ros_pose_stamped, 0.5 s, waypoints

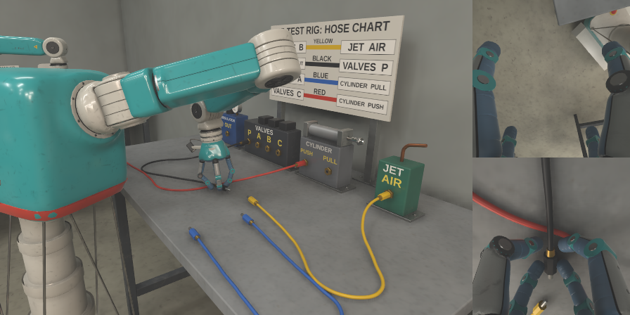R 295 -354 14, -2 -15 -99, 55 -82 11, 26, tips 0 -21 123, 19 0 123, 0 18 124, -20 0 123. L 368 329 171, 0 0 -100, 0 -100 0, 126, tips 0 73 123, 73 0 123, 0 -73 123, -73 0 123. Base. Camera -478 -793 385, 85 42 -31, 44 -90 -1
right_pose: {position: {x: 0.2951, y: -0.3536, z: 0.0144}, orientation: {x: 0.955, y: 0.288, z: -0.031, w: 0.069}}
right_gripper: {position: 0.0258}
right_thumb: {thumb_x: 0.0000, thumb_y: -0.0212, thumb_z: 0.1226}
right_index: {index_x: 0.0195, index_y: 0.0000, index_z: 0.1231}
right_middle: {middle_x: 0.0000, middle_y: 0.0181, middle_z: 0.1237}
right_ring: {ring_x: -0.0201, ring_y: 0.0000, ring_z: 0.1231}
left_pose: {position: {x: 0.3685, y: 0.3288, z: 0.1707}, orientation: {x: -1.000, y: -0.001, z: -0.001, w: 0.002}}
left_gripper: {position: 0.1261}
left_thumb: {thumb_x: 0.0000, thumb_y: 0.0727, thumb_z: 0.1231}
left_index: {index_x: 0.0728, index_y: 0.0000, index_z: 0.1231}
left_middle: {middle_x: 0.0000, middle_y: -0.0728, middle_z: 0.1231}
left_ring: {ring_x: -0.0728, ring_y: 0.0000, ring_z: 0.1231}
base: {forward: 0.0000, left: 0.0000, turn_left: 0.000}

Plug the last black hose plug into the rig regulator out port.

right_pose: {position: {x: 0.2957, y: -0.3556, z: 0.0101}, orientation: {x: 0.954, y: 0.287, z: -0.033, w: 0.074}}
right_gripper: {position: 0.0178}
right_thumb: {thumb_x: 0.0000, thumb_y: -0.0136, thumb_z: 0.1231}
right_index: {index_x: 0.0105, index_y: 0.0000, index_z: 0.1232}
right_middle: {middle_x: 0.0000, middle_y: 0.0170, middle_z: 0.1230}
right_ring: {ring_x: -0.0205, ring_y: 0.0000, ring_z: 0.1234}
left_pose: {position: {x: 0.3690, y: 0.3281, z: 0.1707}, orientation: {x: -1.000, y: -0.001, z: -0.001, w: 0.002}}
